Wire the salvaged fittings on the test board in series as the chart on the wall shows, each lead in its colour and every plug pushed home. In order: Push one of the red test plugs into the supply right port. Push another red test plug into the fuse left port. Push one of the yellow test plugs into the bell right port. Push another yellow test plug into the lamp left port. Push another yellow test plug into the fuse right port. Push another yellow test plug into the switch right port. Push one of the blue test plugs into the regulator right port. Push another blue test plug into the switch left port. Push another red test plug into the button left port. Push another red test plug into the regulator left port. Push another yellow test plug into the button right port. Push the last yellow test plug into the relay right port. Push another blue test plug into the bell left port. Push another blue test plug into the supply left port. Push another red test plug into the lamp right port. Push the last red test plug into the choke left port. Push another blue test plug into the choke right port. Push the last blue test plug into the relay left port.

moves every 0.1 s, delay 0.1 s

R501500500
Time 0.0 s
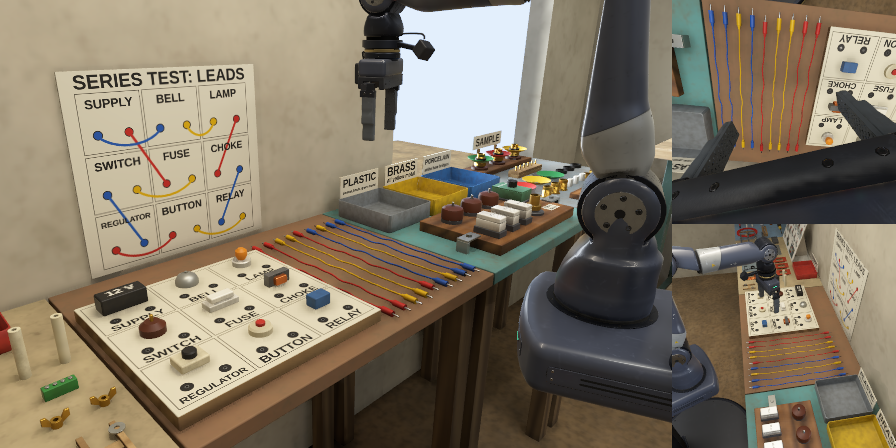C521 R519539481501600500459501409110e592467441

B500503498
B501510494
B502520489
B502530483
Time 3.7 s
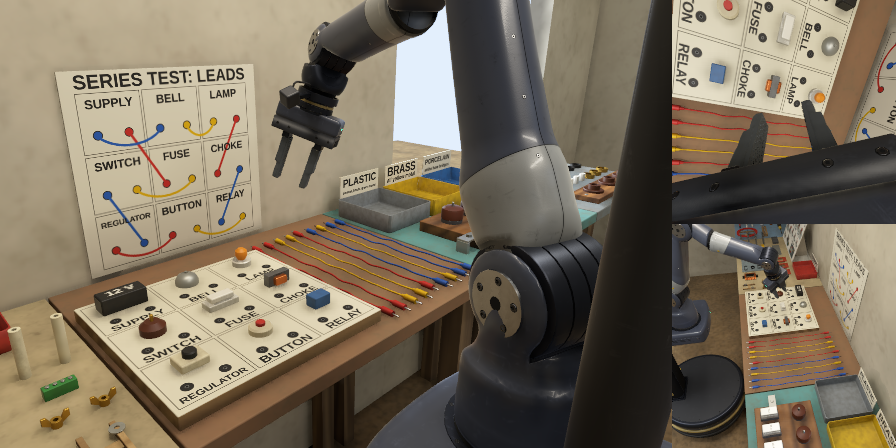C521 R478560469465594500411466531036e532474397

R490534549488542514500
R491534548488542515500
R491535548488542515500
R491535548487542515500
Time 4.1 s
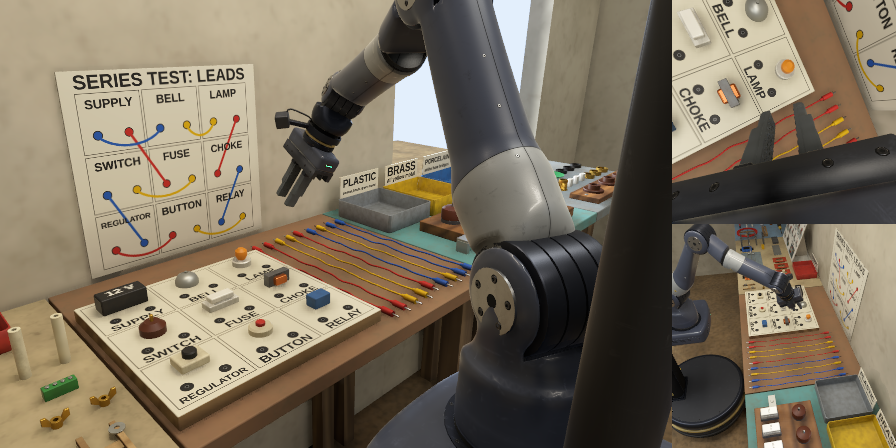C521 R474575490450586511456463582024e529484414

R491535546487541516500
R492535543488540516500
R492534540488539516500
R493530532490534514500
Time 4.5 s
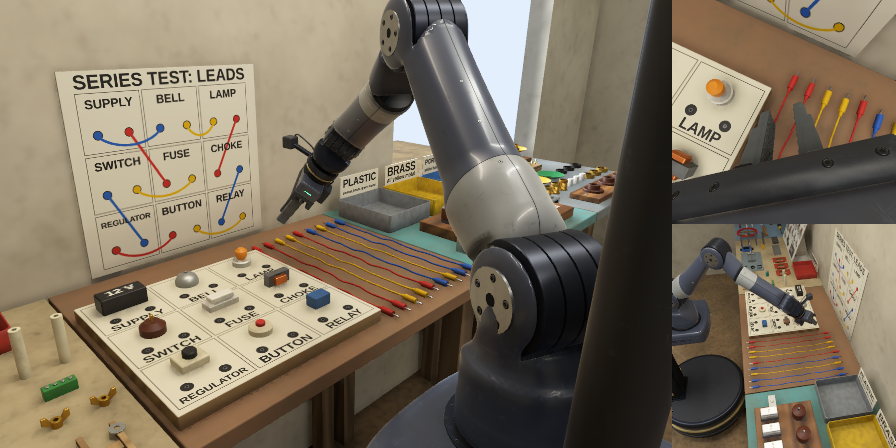C521 R471591511443577529521479595024e526497427

R495526525492528512500
R496517516494519509500
R497510508497511506500
R498504502499505503500
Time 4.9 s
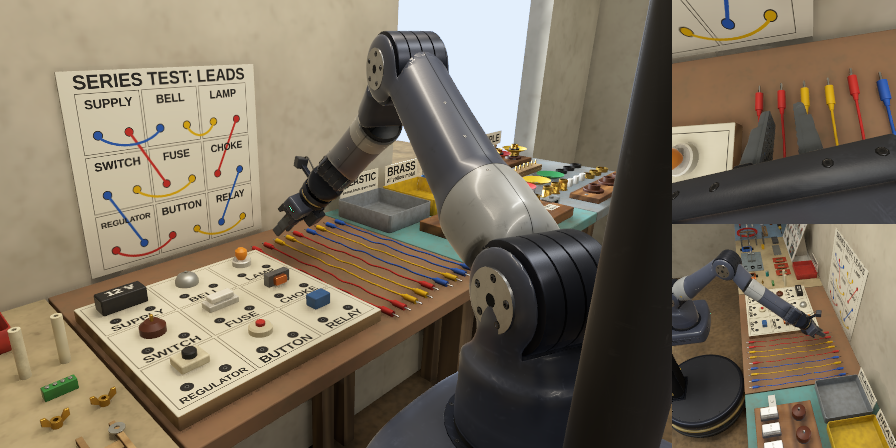C521 R469603523445572543561499579024e522508434

hold
hold
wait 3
R500498499
hold
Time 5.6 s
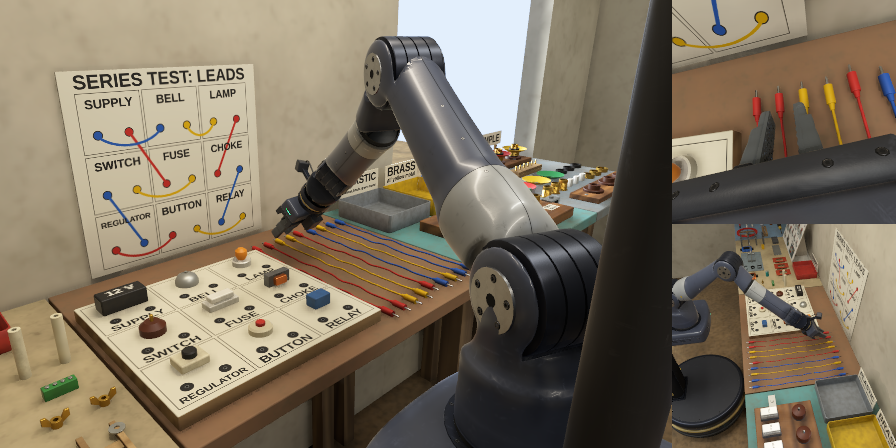C521 R468604523445571545564501577024e522509435

R501498499
hold
hold
R492507501500501500500
R484516503501502499500
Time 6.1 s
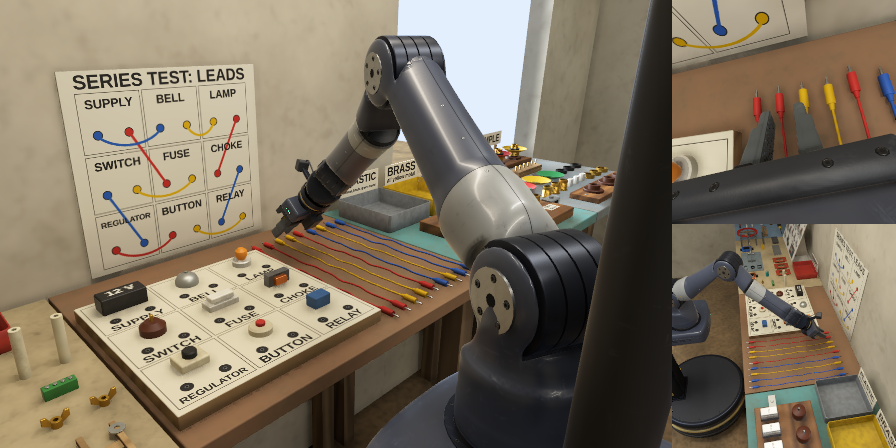C521 R468604523445571545564501577024e522509434

R483519504
R488514506
R493510505500501500500
R497506502
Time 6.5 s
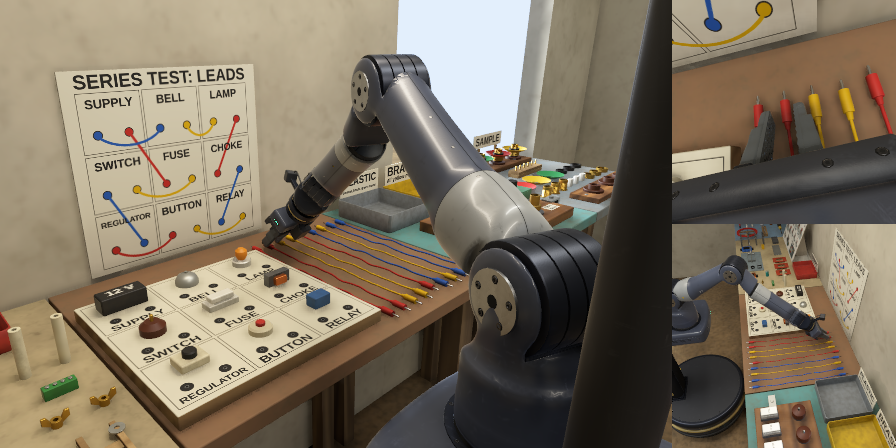C521 R462611525447571546565500576024e517516437

R499502500
R500500500
hold
R501499499500500500476
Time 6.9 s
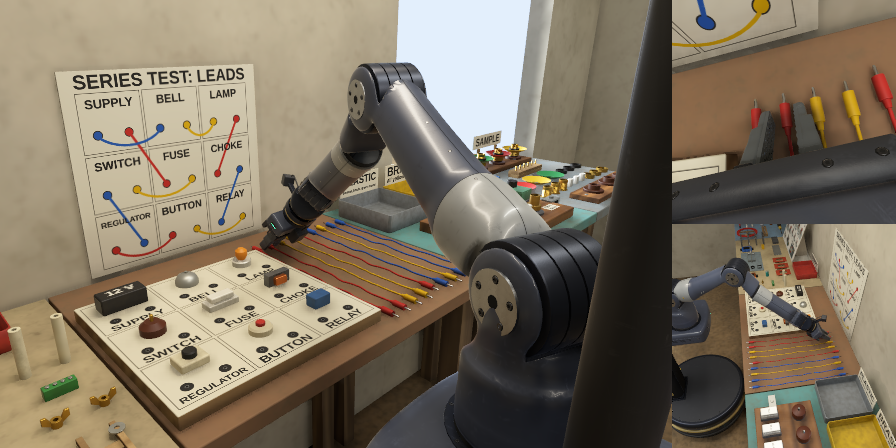C521 R461613526447571547566500575024e516518437

hold
hold
hold
hold
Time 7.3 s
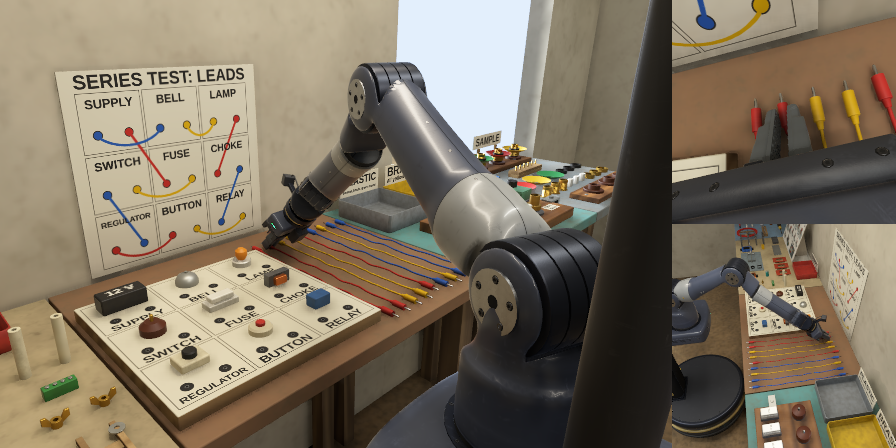C521 R461613526447571547566500575010e516518437

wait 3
R499494500501499500500
R498488500502497498500
R493478499505492495500
R487468498509488492500
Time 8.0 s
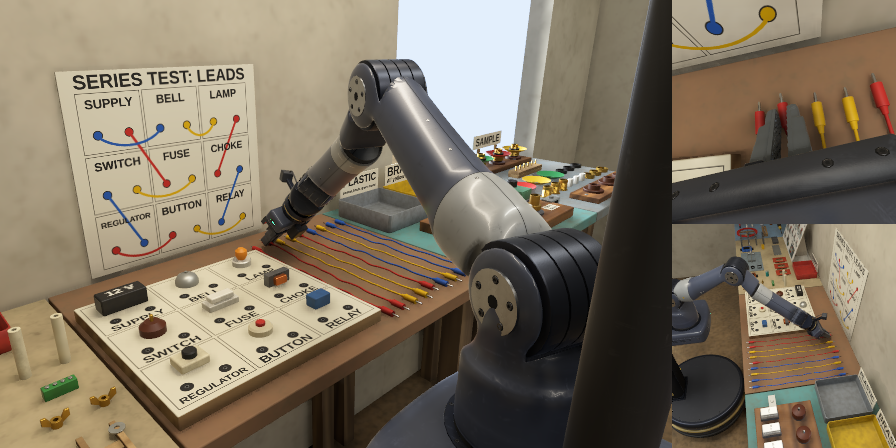C521 R460609526447571546563497577010e516516437

R480457496513483488500
R474451494516479483500
R470449490518477480500
R467449485520476478500
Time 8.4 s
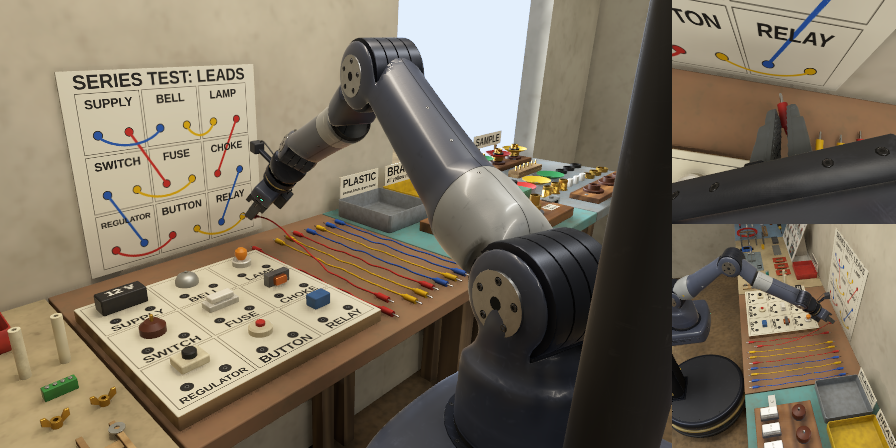C521 R450591525450573547536469588010e514509431

R466453479521476476500
R465458473521477473500
R467468465521477471500
R470475458522476469500
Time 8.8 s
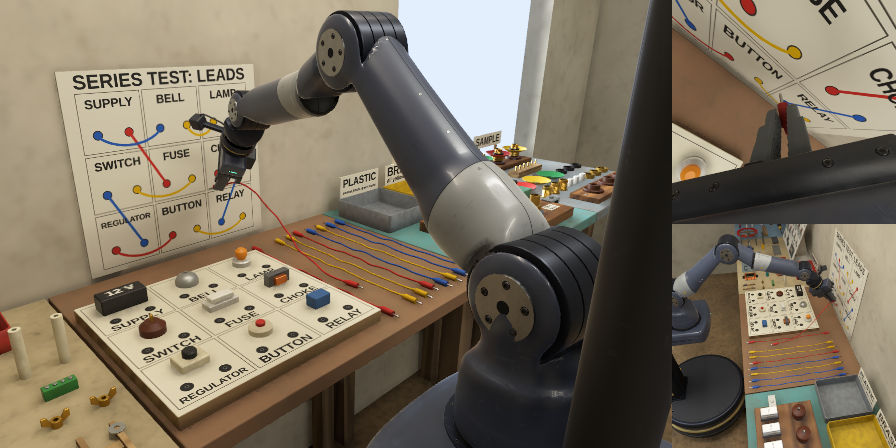C521 R434572515461575553486438577010e506501421

R475486453521477469500
R478495448519477469500
R482506445517477469500
R487515444516478470500
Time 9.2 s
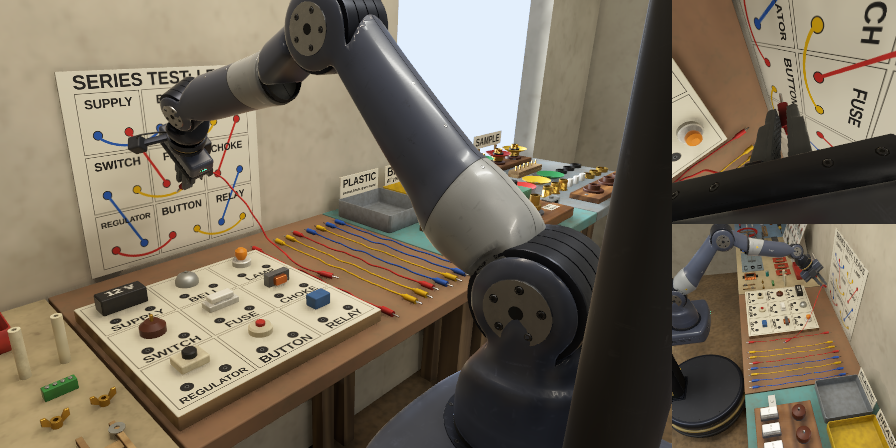C521 R423567494476573564433440543010e498495406

R491522444514478472500
R494527445512478474500
R497532447509479477500
R500535449507481479500
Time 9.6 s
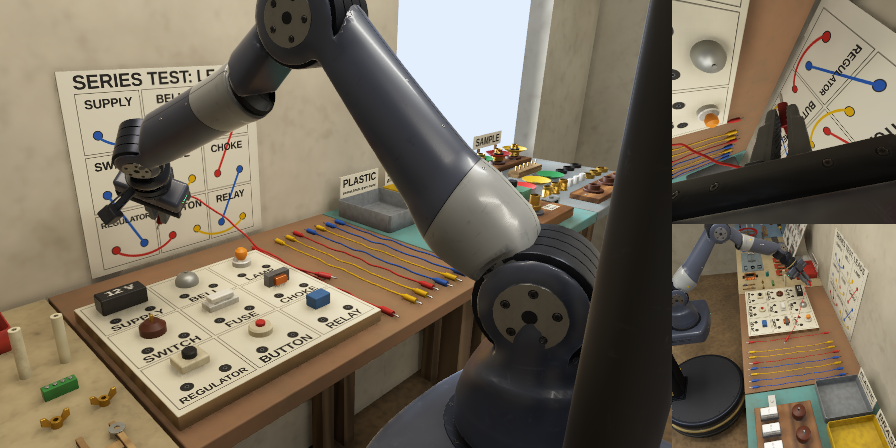C521 R418578469483568571405470505010e492492394

R502536453505484482500
R503535458503487485500
R504530467500490489500
R504524476499494493500
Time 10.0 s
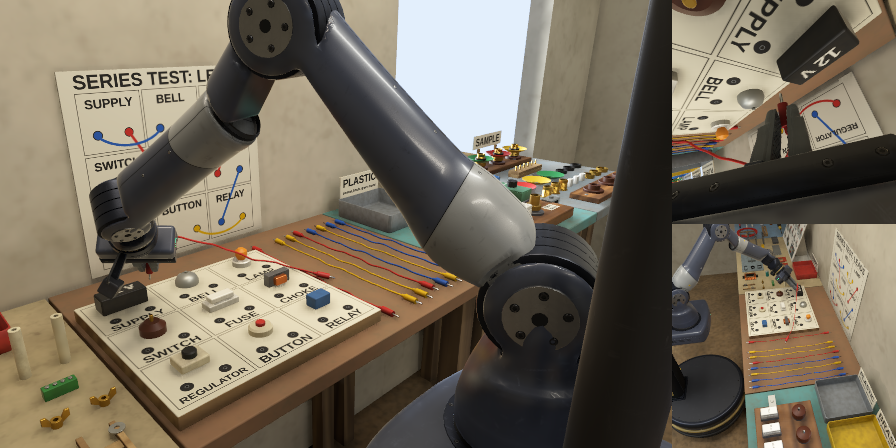C521 R418593450484568571402496482010e486495386

R504515486499497496500
R503509493499498498500
hold
R501500500
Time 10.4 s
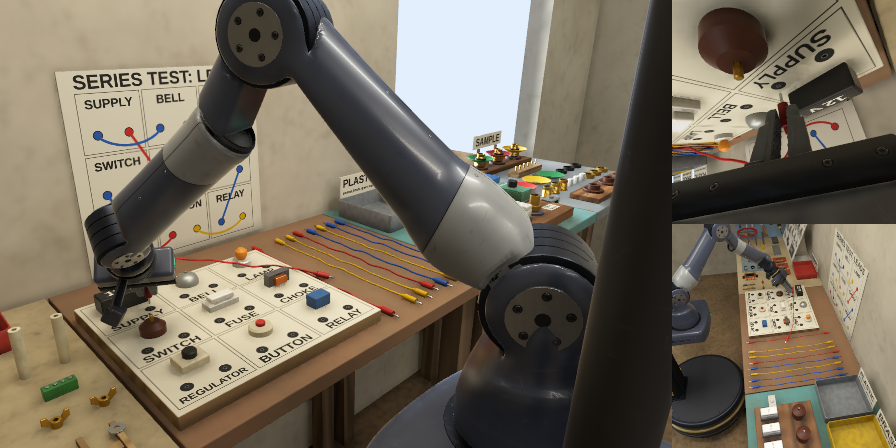C521 R419599444484570569403501477010e483496384

hold
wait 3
R502499501
hold
hold
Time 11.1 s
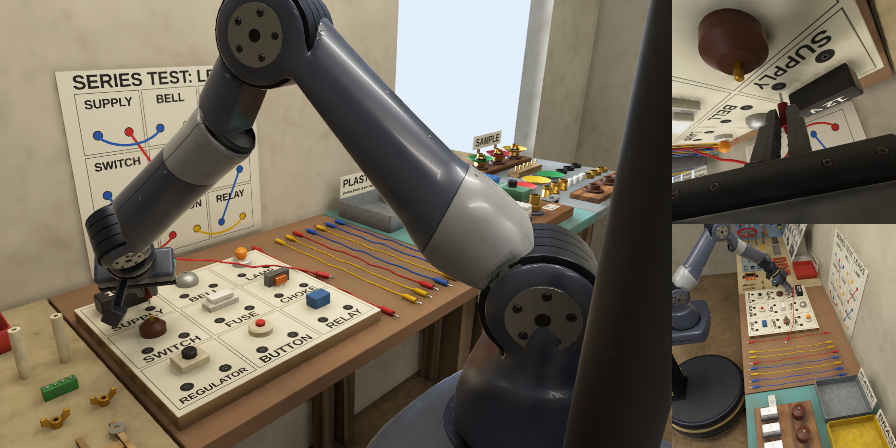C521 R419600445484570569403501477010e483497384

hold
hold
R501501500500500499500
R501504500500500498500
R501505500
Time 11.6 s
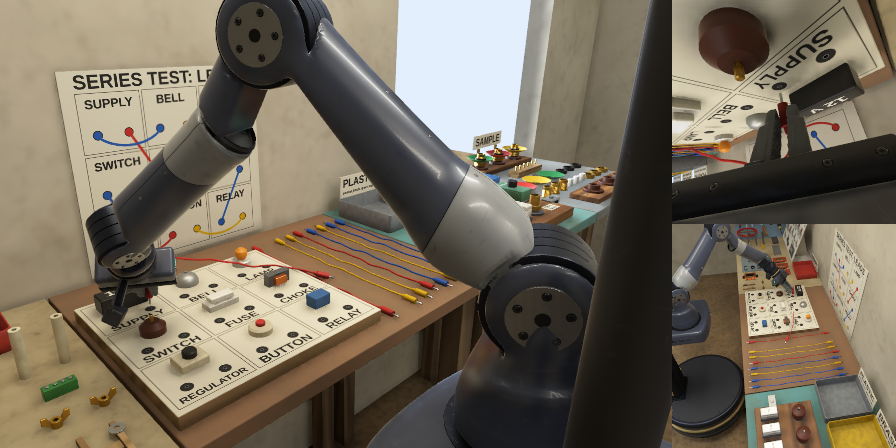C521 R419600445485570569403502477010e483497384

R501504500
R501504500
R501505500
R501507500
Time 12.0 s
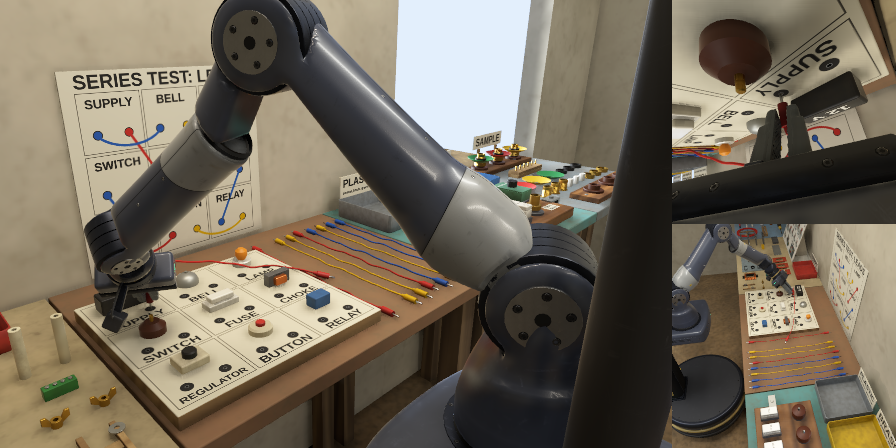C521 R419602445485571569403503477010e482498384

R502509500
R502508500
R502509500
hold
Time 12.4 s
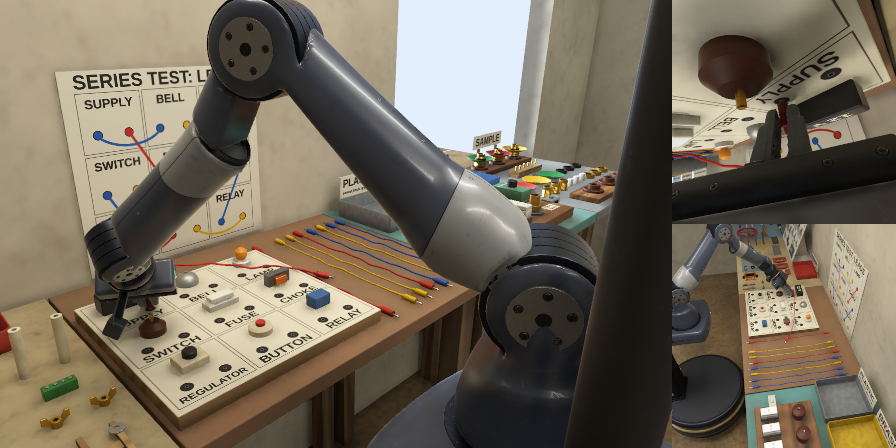C521 R419604444485570570403502477010e481500384

hold
R502501500
R502497500
hold
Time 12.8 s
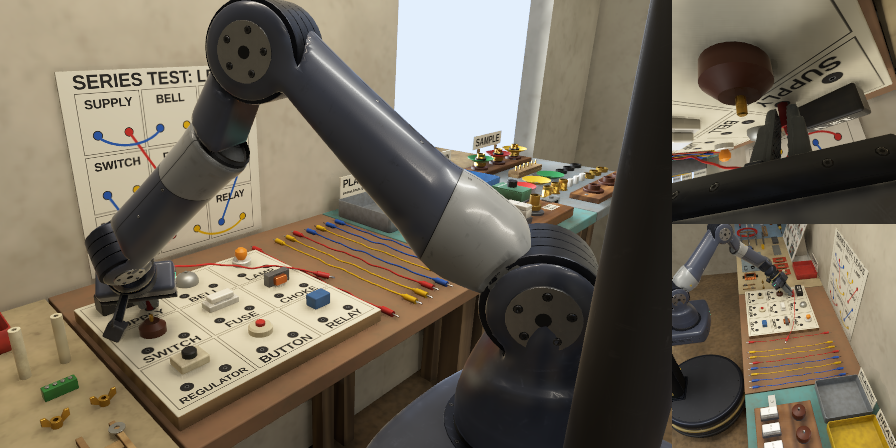C521 R419605445485570570403502477010e480500384

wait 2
R502498500
R502500500500500500515
R502500500500500500514
hold
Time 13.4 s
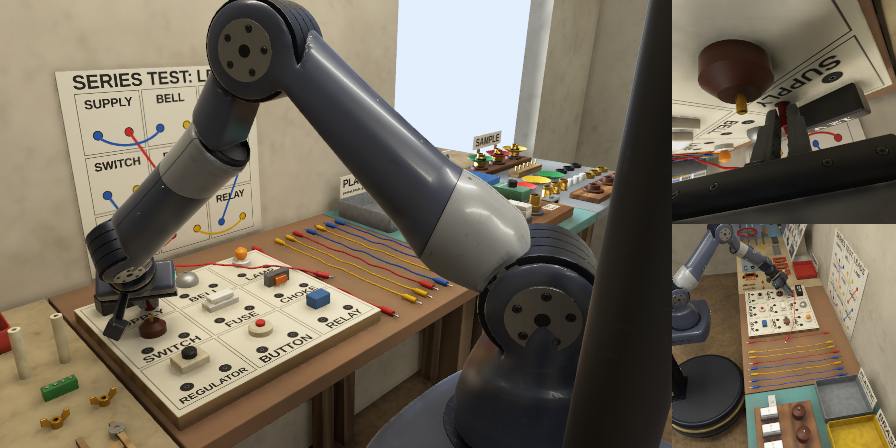C521 R419605445485571569403502477013e481500385

R501500500
R501499499
R501494497
R503489493
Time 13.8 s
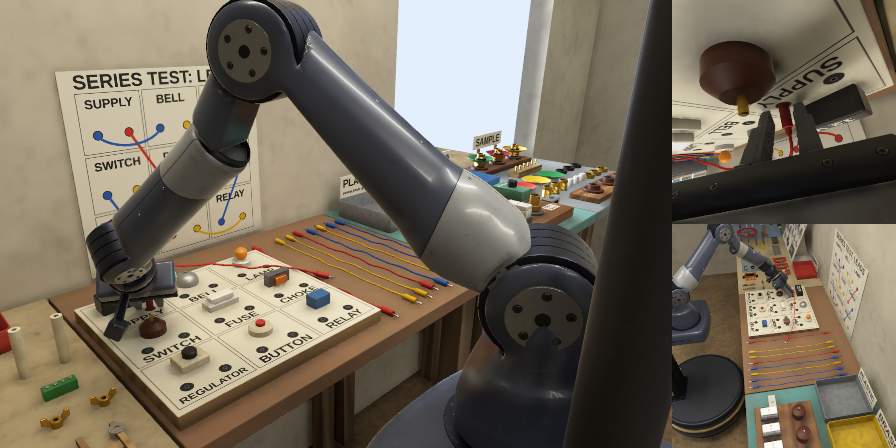C521 R419605445485571569403503477024e480500385

R505483488501500498500
R507478485501498496500
R513475486501495491500
R520473491502492484500
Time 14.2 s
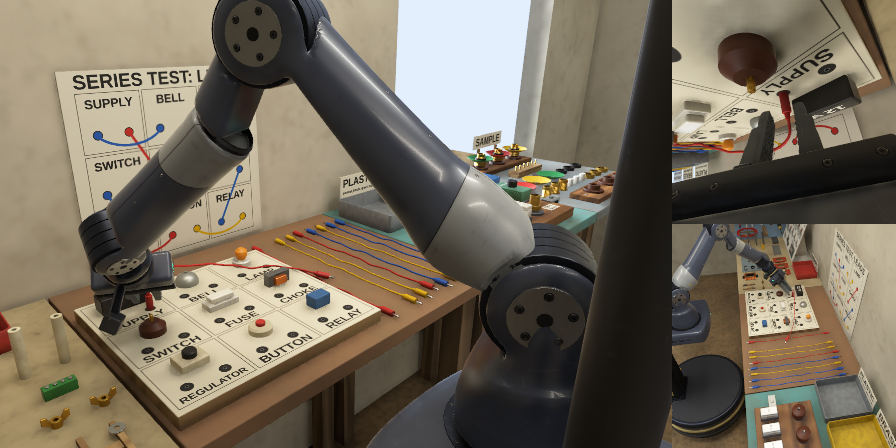C521 R420599440487571570403506476024e484495381

R527474501502489477500
R533477512502487471500
R537481521499487467500
R539484527496488465500
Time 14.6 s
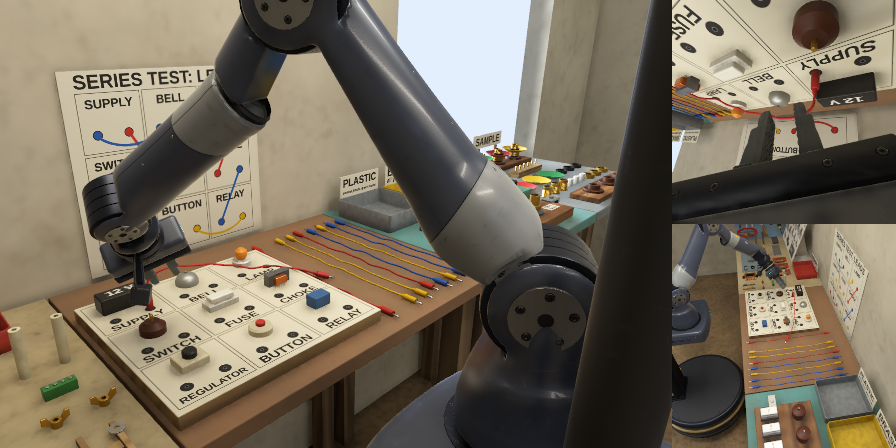C521 R431588440499571570415537461024e491488379

R540487530493488465500
R541489531489488465500
R540493532485489466500
R538497532481490468500
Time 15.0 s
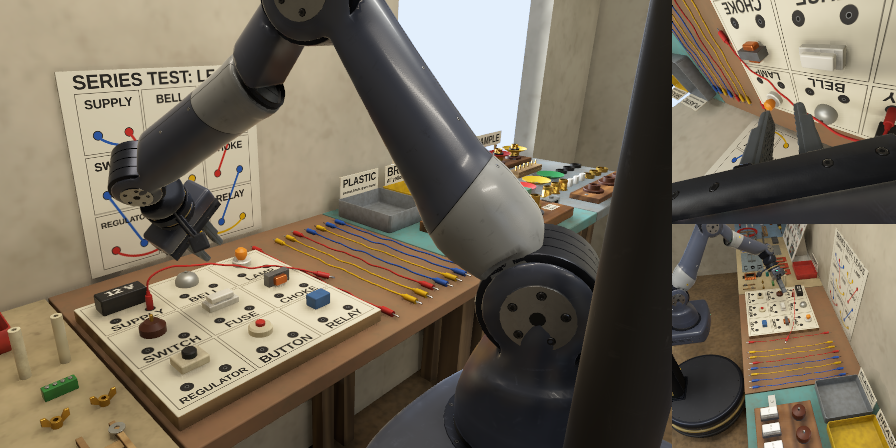C521 R448582452525573563453566442024e495487386

R536502532477490470500
R535506532474489473500
R533512529471489476500
R532516526468489479500
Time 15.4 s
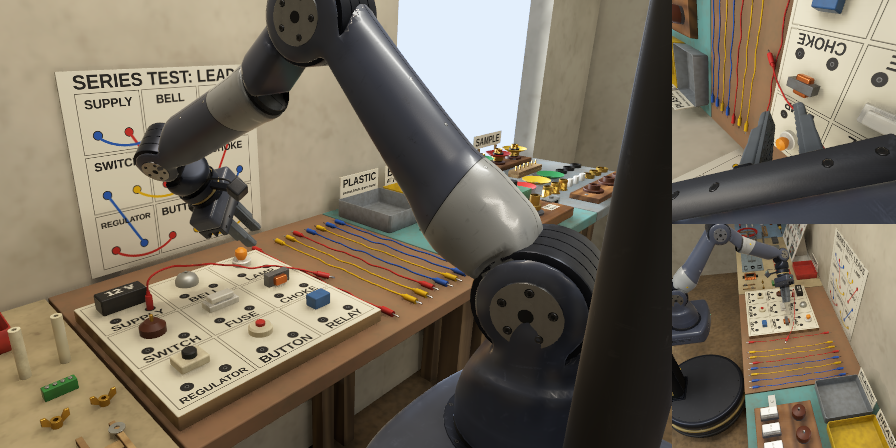C521 R464583466550575543492553416024e494493399

R526518520470490484500
R521517515475492489500
R514512508482495493500
R509508504489497496500
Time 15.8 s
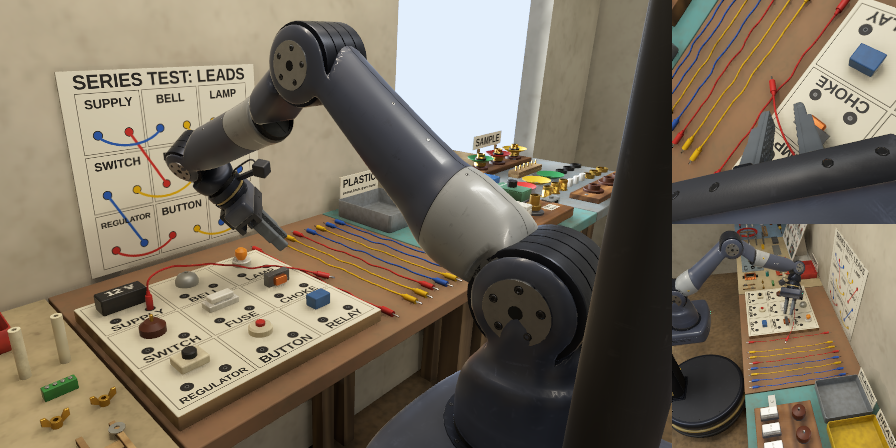C521 R476590475564575517513511401024e493506413

R504504501495498499500
R502501500
hold
hold
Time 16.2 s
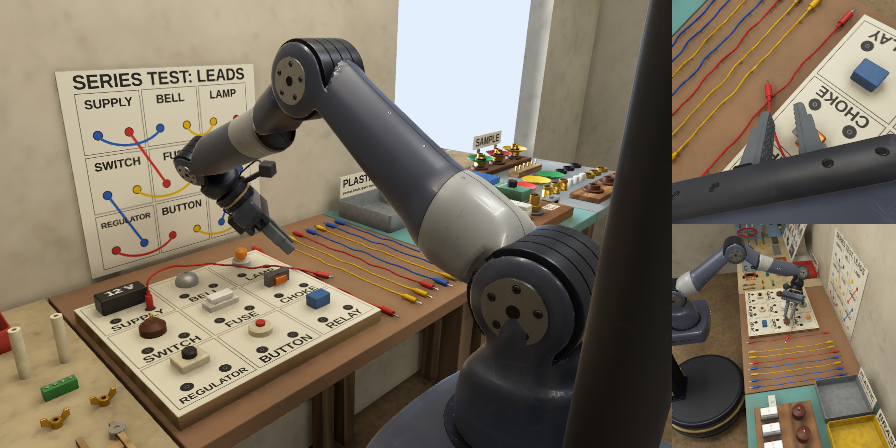C521 R478593476566575511516500401024e493509416

hold
hold
R500500499
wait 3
R504502502500500502500
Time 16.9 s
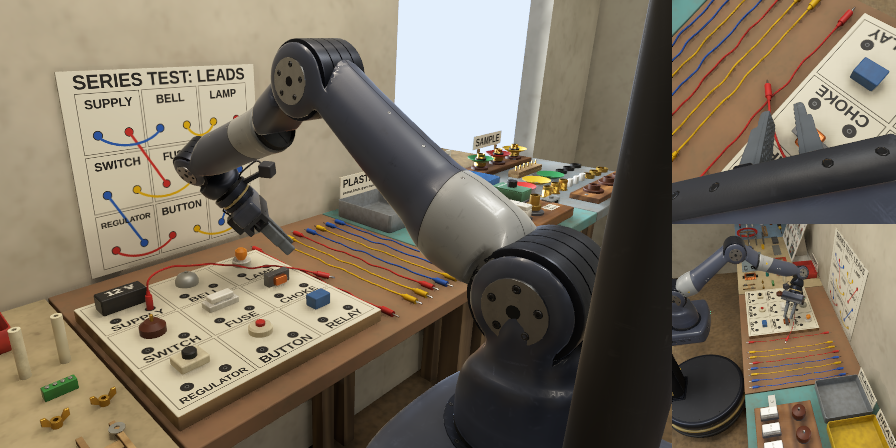C521 R478593475566575511516500401024e492509416

R508504505499500506500
R513507509498500509500
R516509512498501511500
R517511513498502512500
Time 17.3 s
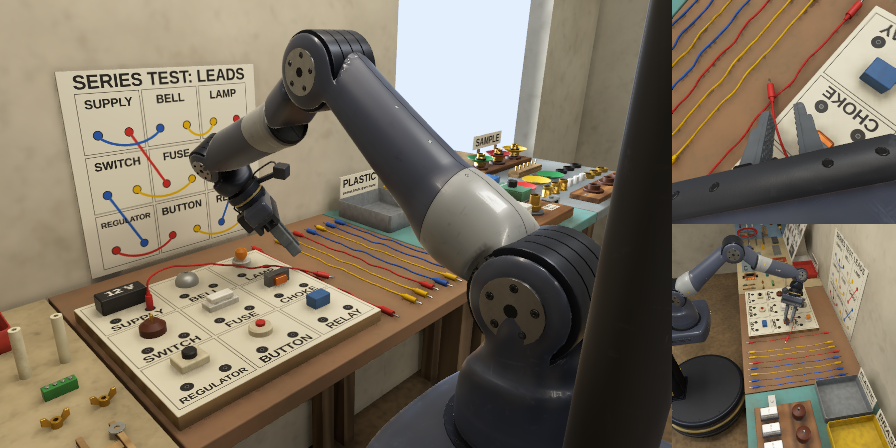C521 R482596478558581509516500401024e496507417

R517510512499502511500
R513507509499502508500
R508505505499502505500
R504502502
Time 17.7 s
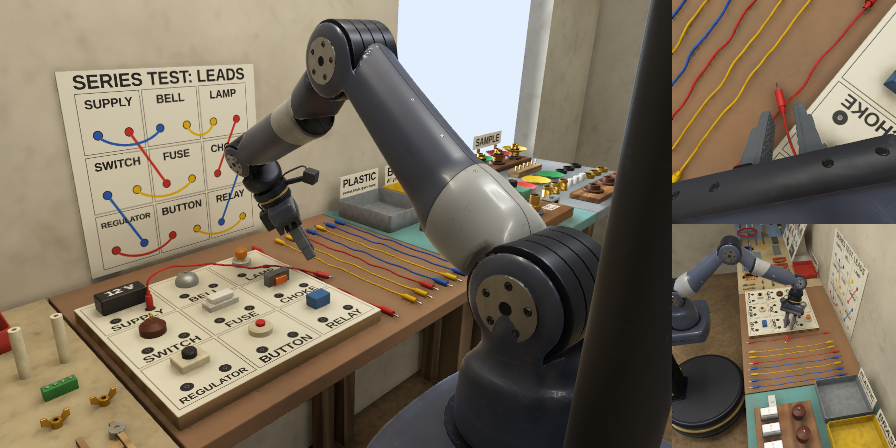C521 R488600483547588506513500401024e503504421

R502500500
hold
hold
R506510502
R512521505500499499500
